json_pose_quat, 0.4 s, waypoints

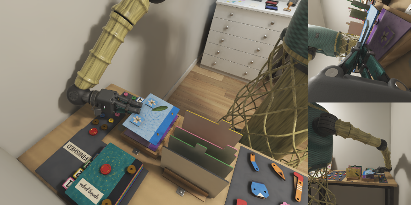R 707 -184 898, -81 57 -12, 7 -11 -99, 2. Base. Camera 834 220 1375, -31 -62 -72, -91 42 3
{"arm": {"position": [0.707, -0.184, 0.898], "rotation": [0.581, -0.673, -0.329, 0.317], "gripper": 0.002}, "base": [0.000, 0.000, 0.000]}

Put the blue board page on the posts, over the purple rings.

{"arm": {"position": [0.706, -0.184, 0.884], "gripper": 0.000}}
